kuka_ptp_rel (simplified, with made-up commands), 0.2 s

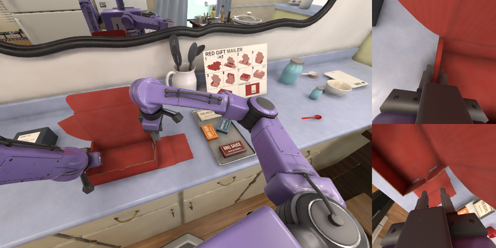R joints 88 31 104 102 -51 -129 55, 497 -83 124, 14 -4 -99, 85 -50 14, 33. L joints 148 -4 10 119 52 11 -59, 545 181 29, 56 1 -83, -12 -99 -9, 17. Torso joints 754. Base. Camera 121 -34 555, 63 -29 -72, -42 -91 0

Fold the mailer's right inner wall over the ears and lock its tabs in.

R: PTP_REL {A1 0.60, A2 3.25, A3 -1.09, A4 1.77, A5 1.22, A6 0.71, A7 6.72}
R: GRIP(27.4)
L: PTP_REL {A1 0.21, A2 -0.05, A3 -0.04, A4 0.10, A5 0.16, A6 -0.15, A7 -0.03}
L: GRIP(0.3)
SET_torso({t1 -0.9})
